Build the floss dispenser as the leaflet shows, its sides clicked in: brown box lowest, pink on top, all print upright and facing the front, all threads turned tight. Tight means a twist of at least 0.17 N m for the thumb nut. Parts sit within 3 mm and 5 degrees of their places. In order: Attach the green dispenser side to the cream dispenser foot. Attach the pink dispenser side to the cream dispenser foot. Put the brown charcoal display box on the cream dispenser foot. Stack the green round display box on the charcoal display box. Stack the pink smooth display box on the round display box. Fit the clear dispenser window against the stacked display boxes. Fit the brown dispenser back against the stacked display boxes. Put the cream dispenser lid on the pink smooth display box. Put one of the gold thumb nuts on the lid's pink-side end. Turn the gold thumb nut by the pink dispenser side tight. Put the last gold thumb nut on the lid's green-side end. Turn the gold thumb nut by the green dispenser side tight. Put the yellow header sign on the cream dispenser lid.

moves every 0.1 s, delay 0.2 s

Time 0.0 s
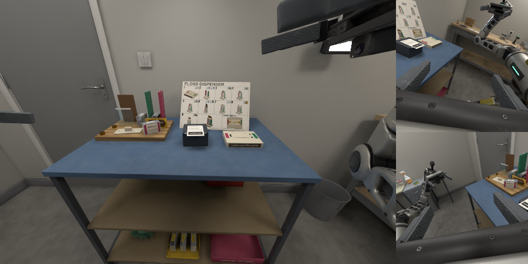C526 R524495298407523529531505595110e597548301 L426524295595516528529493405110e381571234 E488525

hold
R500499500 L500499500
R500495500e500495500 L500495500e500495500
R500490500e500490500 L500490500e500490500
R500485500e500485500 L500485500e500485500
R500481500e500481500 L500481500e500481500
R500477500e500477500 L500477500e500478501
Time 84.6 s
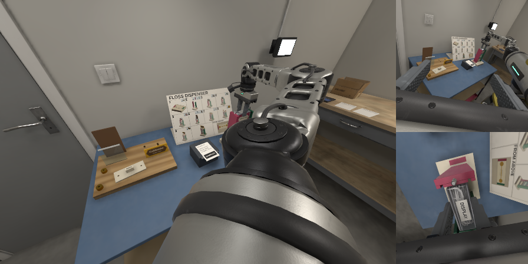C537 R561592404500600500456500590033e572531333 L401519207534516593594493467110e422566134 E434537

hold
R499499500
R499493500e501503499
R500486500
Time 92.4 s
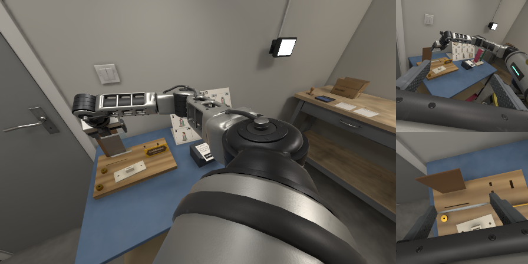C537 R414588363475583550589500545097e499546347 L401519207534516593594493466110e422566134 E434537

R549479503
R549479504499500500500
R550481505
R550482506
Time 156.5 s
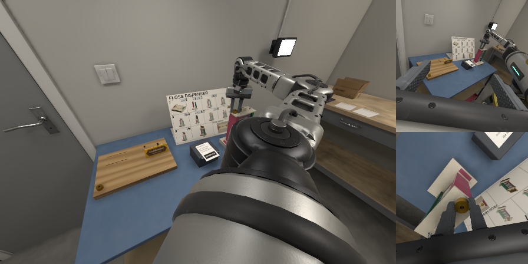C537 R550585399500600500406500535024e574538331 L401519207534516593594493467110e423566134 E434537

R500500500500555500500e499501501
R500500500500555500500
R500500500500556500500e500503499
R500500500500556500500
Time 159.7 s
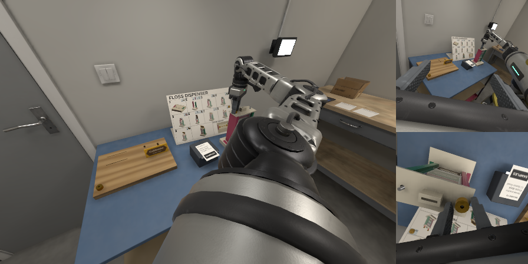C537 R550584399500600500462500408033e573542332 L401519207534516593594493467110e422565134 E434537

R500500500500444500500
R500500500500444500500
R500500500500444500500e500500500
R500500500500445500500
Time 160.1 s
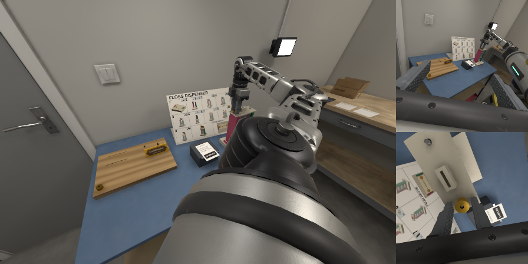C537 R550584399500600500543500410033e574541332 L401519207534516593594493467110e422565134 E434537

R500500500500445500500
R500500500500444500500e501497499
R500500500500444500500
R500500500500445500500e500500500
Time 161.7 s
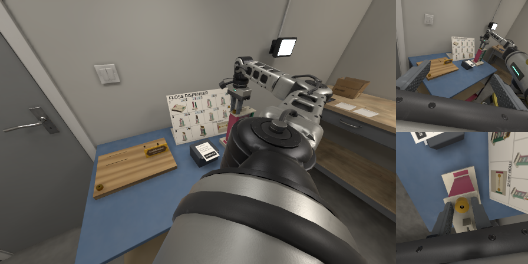C537 R550584399500600500441500580033e574539331 L401519207534516593594493467110e422566134 E434537

R499500500500445500500
R500500500500445500500e500500500
R500500500500457500500
R500500500500479500500
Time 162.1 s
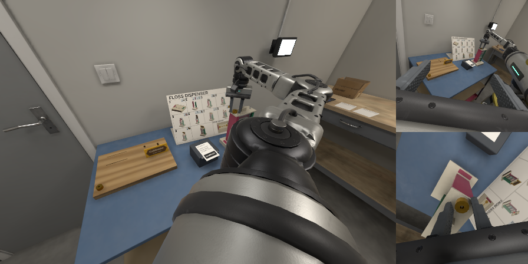C537 R550584399500600500401500510033e574538331 L401519207534516593594493467110e422565134 E434537

hold
hold
hold
R500500500500500500487
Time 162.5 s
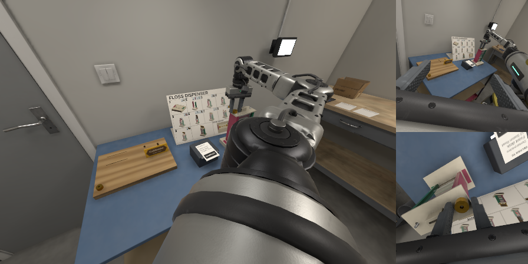C537 R550584399500600500402500481033e574538331 L401519207534516593594493467110e422565134 E434537

hold
hold
hold
R500500500500512500500
R500500500500535500496
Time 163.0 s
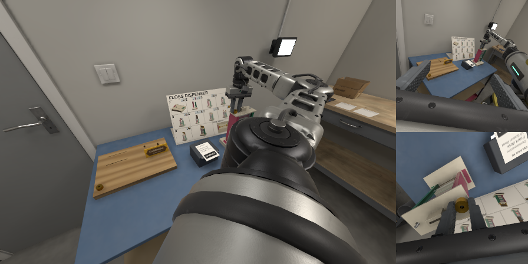C537 R550584399500600500402500481023e574538331 L401519207534516593594493467110e422565134 E434537

R500500500500550500500e498503502
R500500500500555500500
R500500500500556500500
R500500500500555500500e500502499
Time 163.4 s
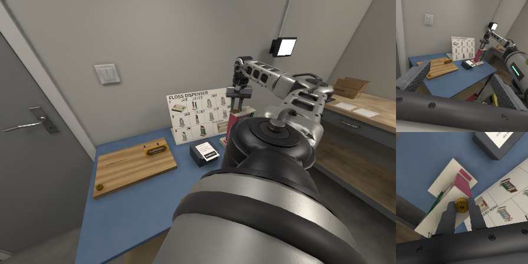C537 R550584399500600500406500534023e574539331 L401519207534516593594493467110e423566134 E434537

R500500500500555500500
R500500500500556500500
R500500500501556500500e500503500
R500500500501556500500
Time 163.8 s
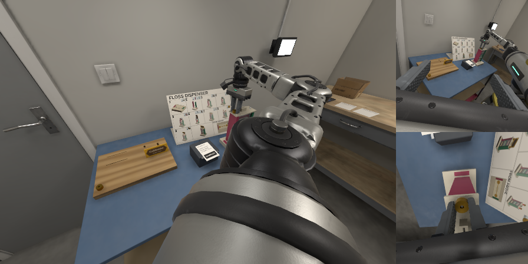C537 R550584399500600500462500593023e574538331 L401519207534516593594493467110e422565134 E434537

R500500500500555500500
R500500500500555500500e499502501
R500500500500556500500
R500500500500556500500
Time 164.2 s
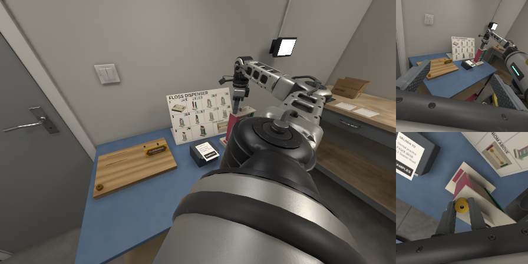C537 R550584399500600500543500590023e574539331 L401519207534516593594493467110e422565134 E434537

R500500500500556500500e500503499
R500500500500556500500
R500500500500555500500
R500500500500555500500e500503499
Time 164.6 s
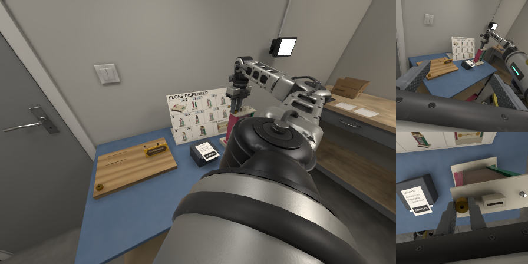C537 R550584399500600500596500528023e574540331 L401519207534516593594493467110e422565134 E434537

R500500500500556500500
R500500500500556500500
R500500500500555499500e499503500
R500500500500555499500
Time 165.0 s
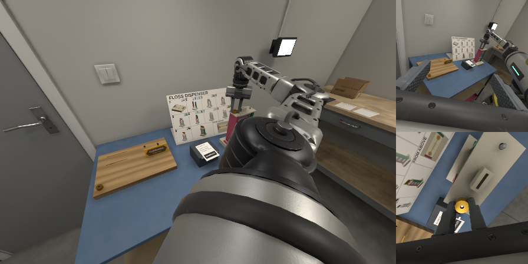C537 R550584399500600500585500448023e574541331 L401519207534516593594493467110e422565134 E434537

R500500500500556500500
R500500500500556500500e500502499
R500500500500556500500
R500500500500556500500
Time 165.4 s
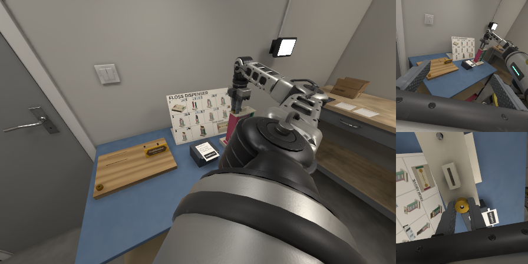C537 R550585399500600500529500404023e574541332 L401519207534516593594493467110e423566134 E434537

R500499500500555500500e500502499
R500499500500555500500
R500499500500543500510
R500499500501521500500e500503500
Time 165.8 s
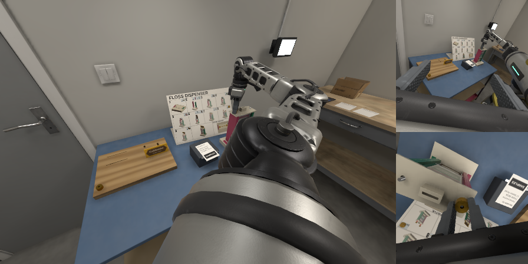C537 R550584399500600500449500414023e573542332 L401519207534516593594493467110e422565134 E434537

hold
R500500500500501500500
R500501500500488500500
R500500500500465500500
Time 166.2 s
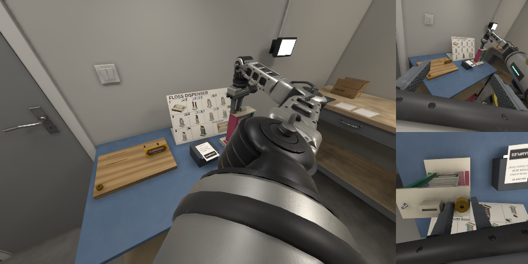C537 R550584399500600500420500441033e573543332 L401519207534516593594493467110e422565134 E434537

R500500500500449500500e500499500
R500500500500445500500
R500500500500445500500
R500500500500444499500e500499500
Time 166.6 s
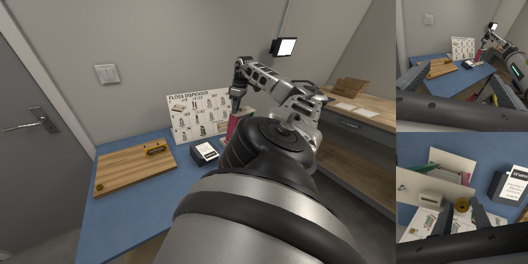C537 R550584399500600500453500412033e573542332 L401519207534516593594493467110e423566134 E434537

R500500500500444499500
R499500500499445500500
R500500500499445500500e500500499
R500500500500444500500
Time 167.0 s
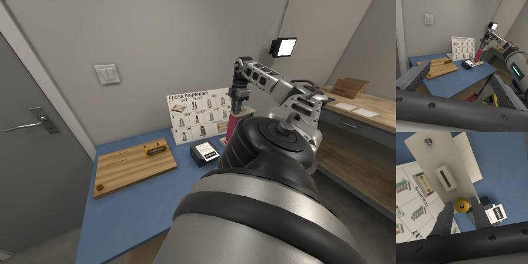C537 R550585399500600500543500410033e574541332 L401519207534516593594493467110e423566134 E434537

R500500500500444500500
R501500500500445500500e501498499
R500500500500445501500
R500500500500444500500e500499501
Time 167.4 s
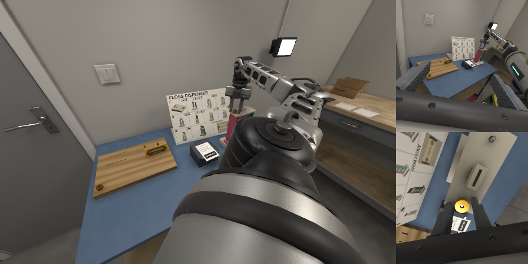C537 R550584399501600500592499462033e574540332 L401519207534516593594493466110e423565134 E434537

R500500500500444500500
R500500500500444500500e500500500
R500500500500445500500
R500500500500445500500
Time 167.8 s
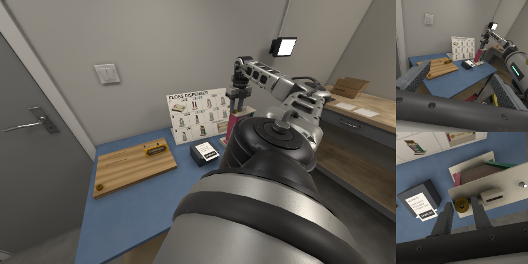C537 R550584399500600500585500552033e574540331 L401519207534516593594493467110e423565134 E434537

R500500500500444500500e500500500
R500500500500444500500
R500500500499445500500
R500500500499445500500e499498501
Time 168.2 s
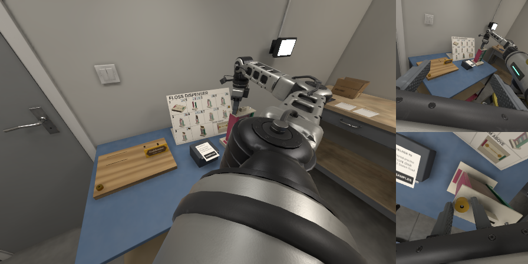C537 R550584399500600500529500596033e574539331 L401519207534516593594493467110e423566134 E434537

R499500500500444500500
R500500500500444500500e500500500
R501500500500445500500
R500500500500445500500e500500500
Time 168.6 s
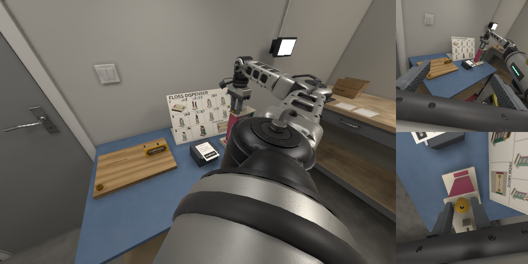C537 R550584399500600500440500580033e574538331 L401519207534516593594493466110e422565134 E434537

R500500500500444500500
R500500500500444500500e500499500
R500500500500457500500
R500500500500479500500
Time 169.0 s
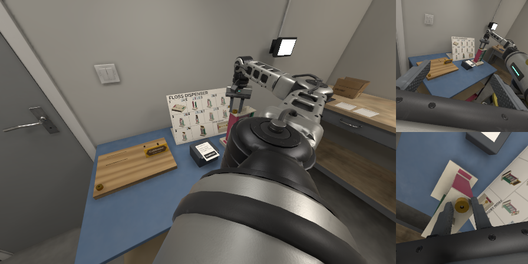C537 R550584399500600500402500520033e574538331 L401519207534516593594493467110e422565134 E434537

hold
hold
R500500500500501500494
hold
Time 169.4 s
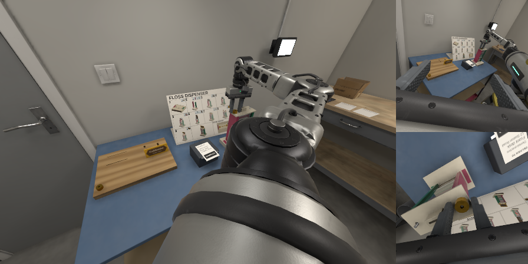C537 R550584399500600500402500480033e574538331 L401519207534516593594493467110e423565134 E434537

R500500500500500500494
hold
R500500500499500500494
hold
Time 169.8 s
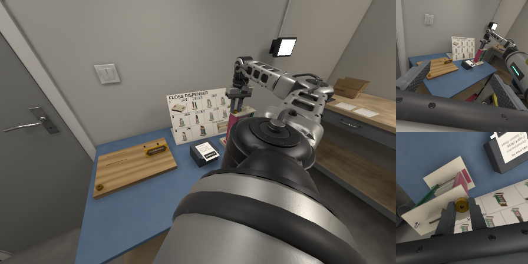C537 R550584399500600500402500481024e574538331 L401519207534516593594493467110e423565134 E434537

R500500500500504500500
R500500500500522500500e500503499
R500500500500542500500
R500500500500551500500
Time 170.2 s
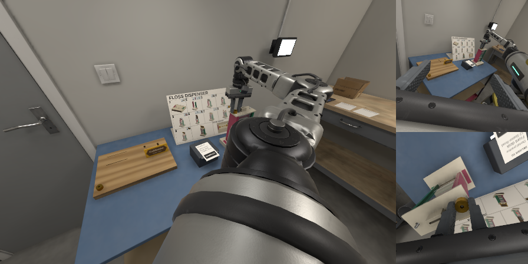C537 R550584399500600500401500487024e574538331 L401519207534516593594493467110e423566134 E434537

R500500500500553500500e500502499
R500500500500553500500
R500500500500553500500
R500500500500553499500e499503500
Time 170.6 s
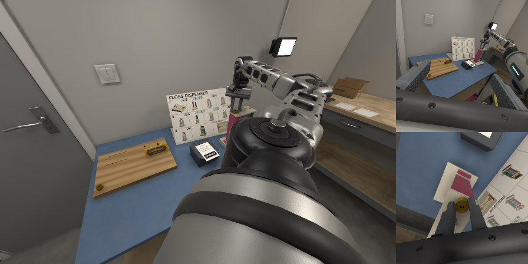C537 R550584399500600500419500559024e574538331 L401519207534516593594493467110e422565134 E434537

R500500500500553499500
R500500500500553500500
R500500500501553500500e500500501
R500500500500553500500
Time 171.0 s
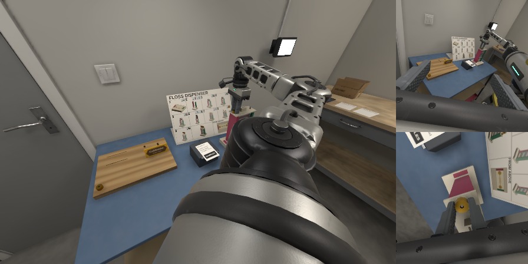C537 R550584399500600500485500599024e574539331 L401519207534516593594493467110e422565134 E434537

R500500500500553500500e500503499
R500500500500553500500
R500500500500553500500
R500500500500553499500e499504500
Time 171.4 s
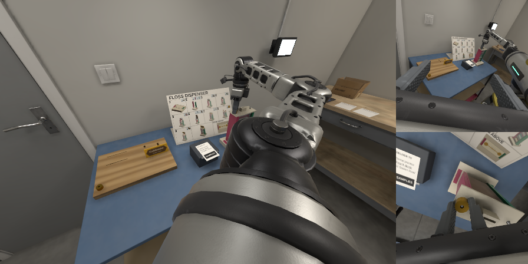C537 R550584399500600500560500580024e574539331 L401519207534516593594493467110e422565134 E434537

R500500500500553499500
R500500500500553500500
R500500500501553500500
R500500500501553499500e500502500
